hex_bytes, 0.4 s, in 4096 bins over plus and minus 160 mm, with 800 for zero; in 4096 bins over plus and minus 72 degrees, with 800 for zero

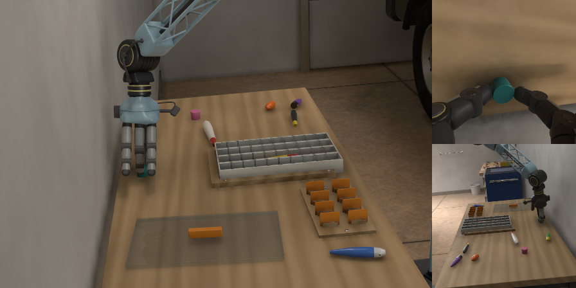R -243 692 1563, -7 96 -26, 9 -25 -96, 27, tips 0 -27 175, 30 111 168, 0 23 178, -30 113 167. Camera 723, -3 38 92, 100 7 0

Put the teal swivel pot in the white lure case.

8497F77DE800800800EB78008158048007F680F8007E48008007F9811
